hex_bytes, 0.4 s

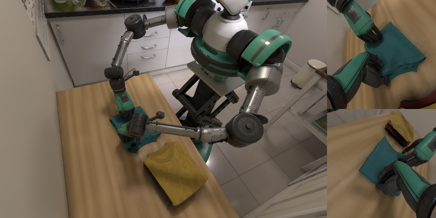R -109 685 537, -8 99 13, 57 16 -81, 11, tips 15 34 124, 21 60 125, 4 60 125, -13 57 122, -27 58 109. L -57 673 371, 12 98 -17, 57 -21 -79, 34, tips 15 -25 124, 21 -73 125, 4 -75 125, -13 -72 122, -28 -74 110. Base. Camera 1485, 8 76 64, 99 -11 0

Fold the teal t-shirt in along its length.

800800800800800800E088008008008008008008008008008008008008008008007EF863828800800800FFF80A7557D17F68827E680086B7EA80186E7FC80B859800800800800
